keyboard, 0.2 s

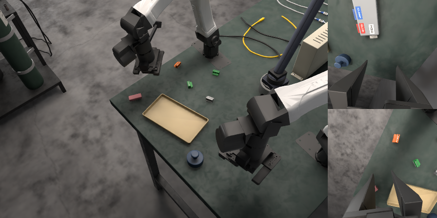R -114 776 805, 7 98 16, 98 -4 -20, 45. L 179 771 385, -6 100 -6, 71 0 -71, 75. Camera 873, -8 80 60, 99 10 0

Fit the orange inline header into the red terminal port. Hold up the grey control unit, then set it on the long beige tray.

R> d16 f5 w12 i2 q12 L> d11 f4 w34 k2 q4 j1
